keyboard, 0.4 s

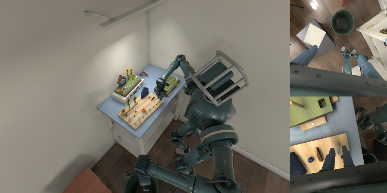R 85 996 849, 0 100 0, 74 0 -68, 20. L -44 821 165, 0 100 0, -7 0 100, 110. Base. Camera 1060, -4 75 66, 100 6 0

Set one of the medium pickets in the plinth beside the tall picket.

R> f3
